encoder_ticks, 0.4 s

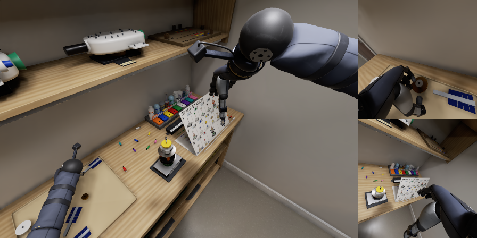R joints 106 42 -76 117 -104 97 -108, 492 -129 527, 0 0 -100, 100 0 0, 96, tips 15 -12 123, 21 106 124, 4 106 125, -13 107 122, -28 104 102. L joints 14 23 2 74 -15 -72 99, 537 519 66, 34 2 -94, 8 -100 1, 25, tips 16 -19 107, 16 -75 108, 6 -43 74, -10 -40 66, -21 -39 60. Torso joints 875. Base. Head -2 41. Camera 135 -3 775, 76 -3 -65, -3 -100 0
3250,2528,1187,3382,863,3149,822,96,15,-12,123,21,106,124,4,106,125,-13,107,122,-28,104,102,2203,2315,2073,2889,1873,1231,3179,25,16,-19,107,16,-75,108,6,-43,74,-10,-40,66,-21,-39,60,875,0,0,2048,2026,2511

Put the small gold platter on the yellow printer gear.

3250,2528,1188,3383,863,3149,822,96,15,-12,123,21,106,124,4,106,125,-13,107,122,-28,104,102,2244,2312,2097,2794,1831,1232,3257,25,16,-19,107,16,-75,108,7,-43,75,-10,-40,66,-22,-39,60,875,0,0,2048,2026,2511
